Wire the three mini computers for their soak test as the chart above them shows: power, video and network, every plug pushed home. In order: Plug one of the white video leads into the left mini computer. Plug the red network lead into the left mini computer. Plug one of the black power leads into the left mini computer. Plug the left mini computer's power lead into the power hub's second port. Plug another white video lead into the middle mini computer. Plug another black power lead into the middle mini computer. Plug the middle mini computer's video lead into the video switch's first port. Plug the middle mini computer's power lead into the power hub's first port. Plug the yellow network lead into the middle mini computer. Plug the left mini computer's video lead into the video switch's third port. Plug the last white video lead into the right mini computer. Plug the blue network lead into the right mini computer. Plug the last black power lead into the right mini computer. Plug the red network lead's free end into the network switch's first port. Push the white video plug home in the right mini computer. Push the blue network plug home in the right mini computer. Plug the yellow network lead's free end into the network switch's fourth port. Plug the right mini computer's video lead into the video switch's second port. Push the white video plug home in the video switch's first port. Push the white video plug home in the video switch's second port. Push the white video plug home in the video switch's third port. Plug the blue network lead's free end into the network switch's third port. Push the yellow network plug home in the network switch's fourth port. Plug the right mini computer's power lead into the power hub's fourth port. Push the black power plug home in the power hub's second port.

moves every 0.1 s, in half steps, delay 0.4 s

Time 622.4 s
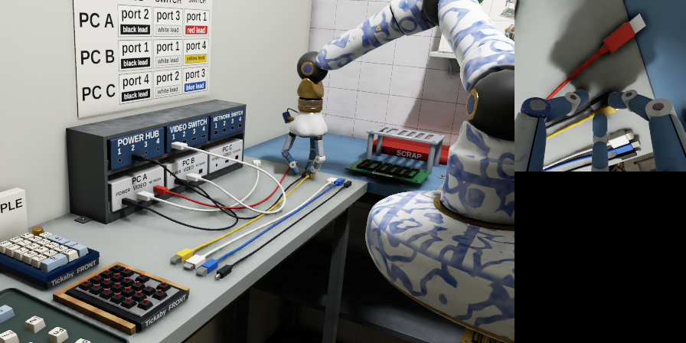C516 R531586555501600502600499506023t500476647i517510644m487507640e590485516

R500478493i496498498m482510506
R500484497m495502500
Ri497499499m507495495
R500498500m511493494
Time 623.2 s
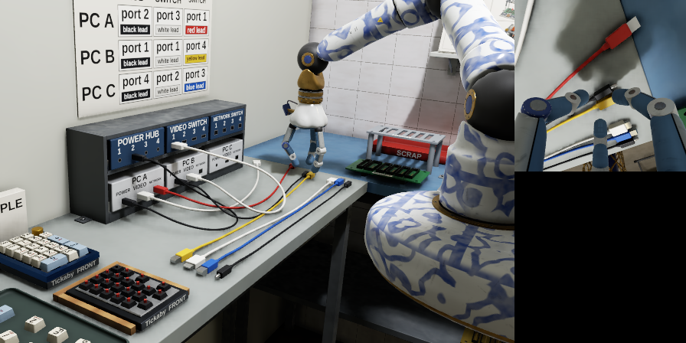C516 R531581555501600502600499506037t500476647i521512647m473516650e591482514

R497502488530496487500i499499500
R496502489531496486500m498501501
R496502489530496487500
R494502488530496487500
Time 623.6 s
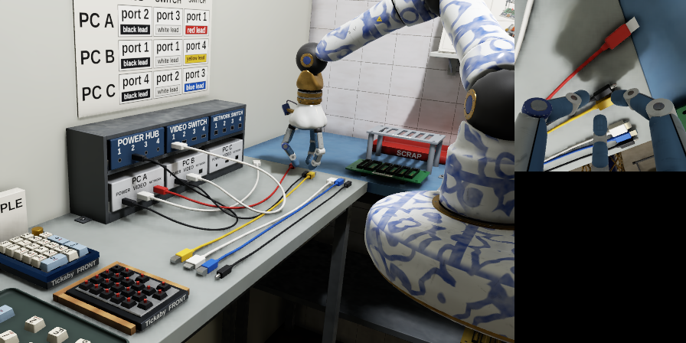C516 R531581554505599509600495506026t500478646i518511646m483510646e588478512

R497502488529496484500
R495502486529496484500e452490481
R491504478530496487500
R489508472530496487500
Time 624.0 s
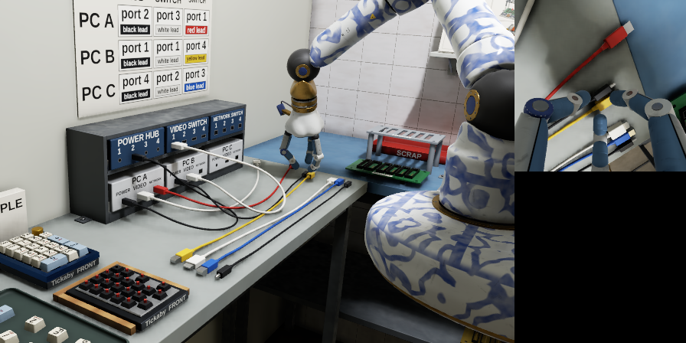C516 R530582552513594530599484506028t500478647i519511647m481511647e579472507

R491516478531496486500
R496520492528496486500
R498520499519498492500
R500514500
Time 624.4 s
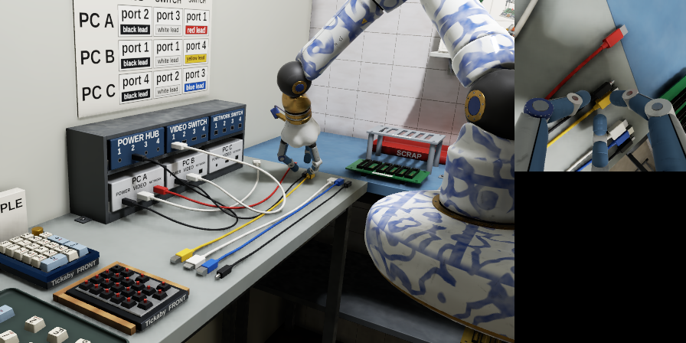C516 R529583549521584550596474505028t500478647i519511647m481511647e569470502

hold
R499500502
R490500503
R484500505
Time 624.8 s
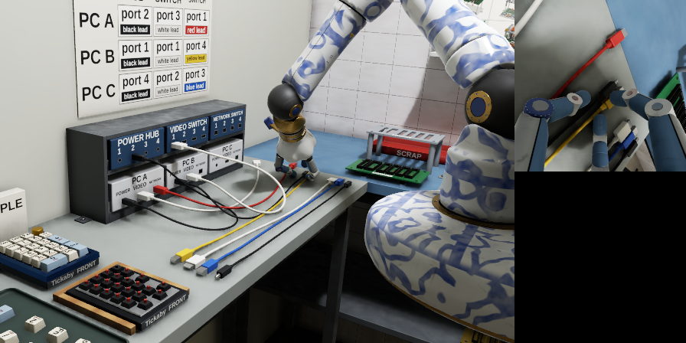C516 R528586548525575561594467502028t500478647i519511647m481511647e561474502

R480500507
R480500510
R480500510
R480500507
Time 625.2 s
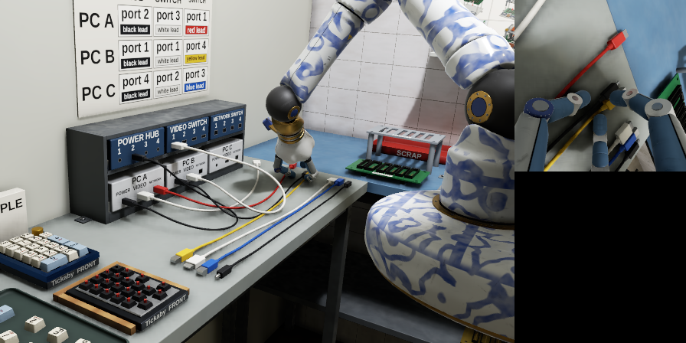C516 R527586548525575561594467502028t500478647i519511647m481511647e560474502

R480500507
R481500508500498500500
R488500506
R496500502496500502500
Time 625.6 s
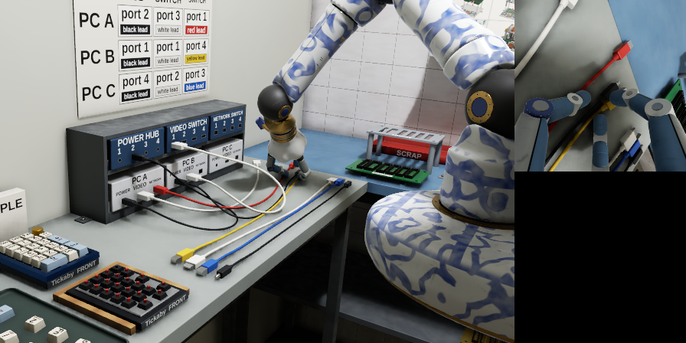C516 R523586550525575561594467502028t500478647i519511647m481511647e558476502

R504492505482500507500
R510486510465500513500
R514484515457500517500
R515488516456500519500e585504534
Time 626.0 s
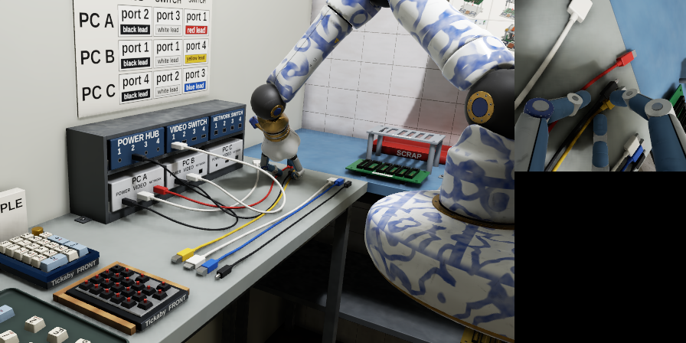C516 R520586551524576560594467503028t500478647i519511647m481511647e557477503

R517492518453500519500
R520496520453502519500
R520500520454500521500
R520502517457500520500
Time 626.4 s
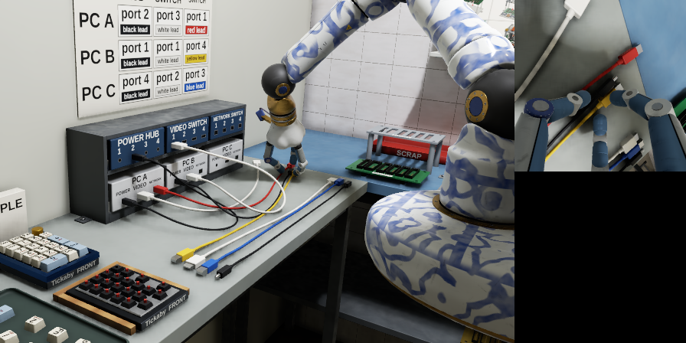C516 R521584553517589541597477509028t500478647i519511647m481511647e566475505

R513500512470500513500
hold
hold
hold
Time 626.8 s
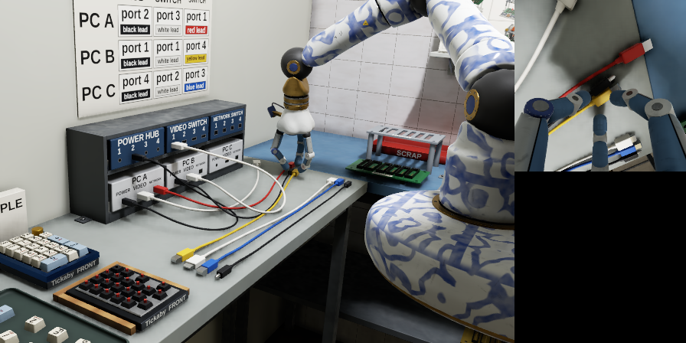C516 R525584556503600507599496514028t500478647i519511647m481511647e586483515

R500500497512498497500
R496500492526496492500
R494498488530494490500
R493498490530494490500
